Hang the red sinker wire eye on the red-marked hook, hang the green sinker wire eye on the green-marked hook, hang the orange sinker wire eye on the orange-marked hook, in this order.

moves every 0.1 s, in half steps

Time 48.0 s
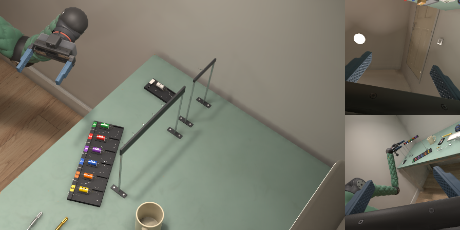C554 R241788480599507510506543410110e109868527 L443808502465507406593492465110e408902609

R497498502 L497496502500500500460
L500500503502496499460
L505508503506490498460
L511520504513480497460
L517532505520468497460
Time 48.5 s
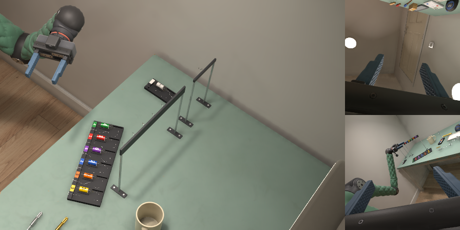C554 R241788480599507510506543410110e109868527 L446812502476514404597493475058e408902613

L524550504530454497460
L532566505538440500467e504488560
L535578506542434505500e507486545
L535584506543432509500e515480529
L535588506544428514500e526474510
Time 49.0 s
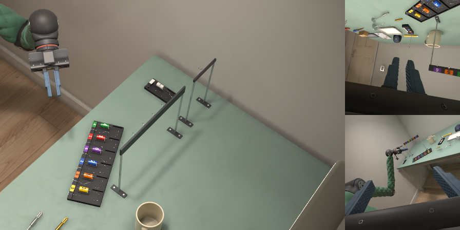C554 R241788480599507510506543410110e109868527 L455833503528550418595497531014e409899626

L535590506542426521500
L534590504539428528500e549458482
L532586503535430531500e582416504
L532588503530430535500e602380519
R498496504 L532588503527430537500e603366511
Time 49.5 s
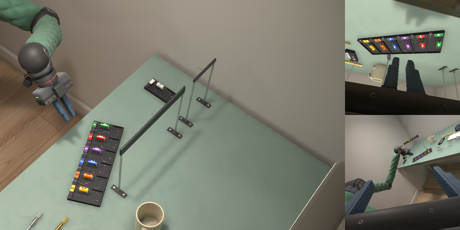C554 R241788480599507510506543410110e109868527 L465859503548582469555500584014e425882628

L528582503520438535500e582386497
L523576500513448530500e558414490
L516564500507462522500e538440493
L508550501501476514500e526452500
R495498504 L504536502501488507500e518462504
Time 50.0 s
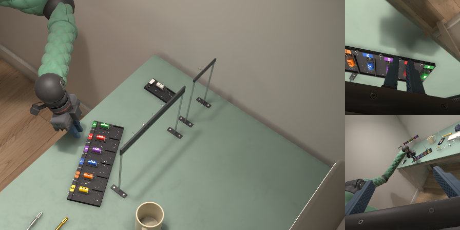C554 R241788480599507510506543410110e109868527 L470878503536593493520500598014e439860628

L500518503500496503500e514470502
R497498502 L498508501e510482500
L498500501
hold
hold
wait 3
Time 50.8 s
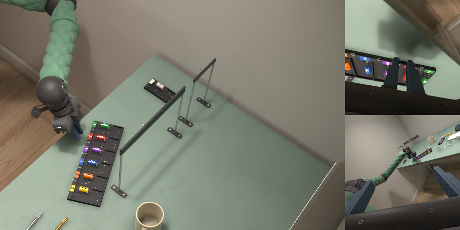C554 R241788480599507510506543410110e109869527 L470880503535593493519500598014e441857630

L497492502
hold
hold
hold
L502506499
